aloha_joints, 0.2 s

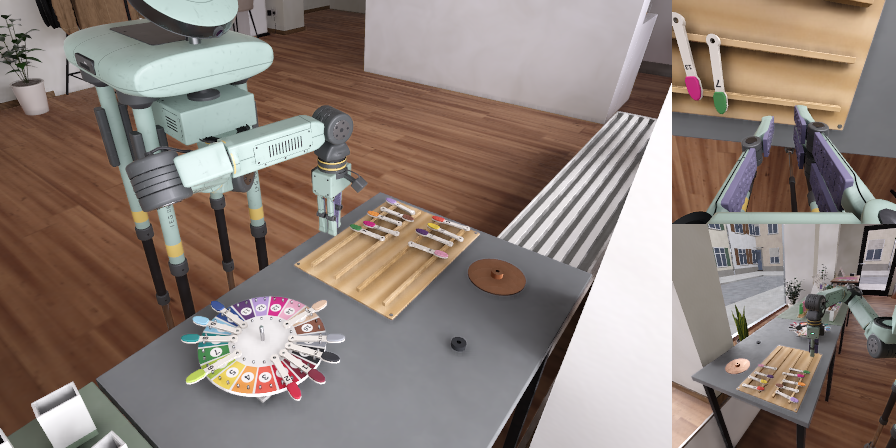R joints 56 111 -65 133 -58 93 68, 515 92 74, 0 -1 -100, 24 -97 1, 23. Torso joints 551. Base. Camera 1204 -535 690, -61 57 -55, 68 73 -1
[0.980, 1.940, -1.138, 2.320, -1.011, 1.622, 1.191, 0.19, 0.551, 0.000, 0.000, 0.000]

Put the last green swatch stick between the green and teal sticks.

[0.784, 1.926, -1.183, 2.293, -1.052, 1.605, 1.377, 0.19, 0.551, 0.000, 0.000, 0.000]
